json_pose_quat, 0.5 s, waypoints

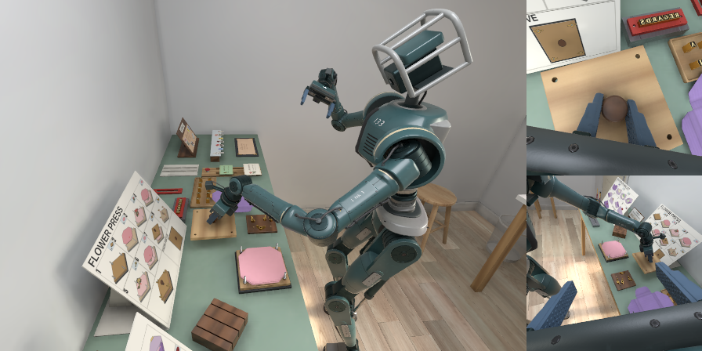R 338 -141 432, 11 87 -47, 92 9 39, 110. L 641 250 92, 54 -7 -84, -13 -99 -1, 31. Base. Camera 300 993 754, 18 -84 -51, -97 -24 5
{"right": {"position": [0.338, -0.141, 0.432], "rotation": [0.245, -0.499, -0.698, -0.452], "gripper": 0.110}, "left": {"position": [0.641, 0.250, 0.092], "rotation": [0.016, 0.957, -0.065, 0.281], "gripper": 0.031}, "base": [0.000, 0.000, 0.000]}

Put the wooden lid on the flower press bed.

{"right": {"position": [0.337, -0.141, 0.432]}, "left": {"position": [0.487, 0.349, 0.117], "rotation": [0.014, 0.958, -0.054, 0.282], "gripper": 0.000}}
